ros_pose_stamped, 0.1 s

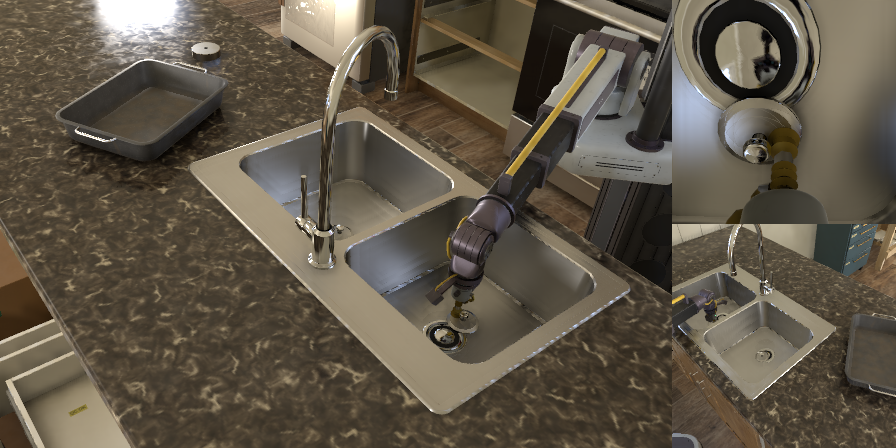R 381 659 9, 0 0 -100, 89 -45 0, 40. Camera 540 1726 1056, 8 -78 -62, -99 -14 5
pose: {position: {x: 0.3813, y: 0.6592, z: 0.0085}, orientation: {x: 0.852, y: 0.523, z: 0.000, w: 0.002}}
gripper: {position: 0.0400}

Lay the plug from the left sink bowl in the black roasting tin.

pose: {position: {x: 0.3823, y: 0.6591, z: 0.0073}, orientation: {x: 0.853, y: 0.523, z: 0.000, w: 0.002}}
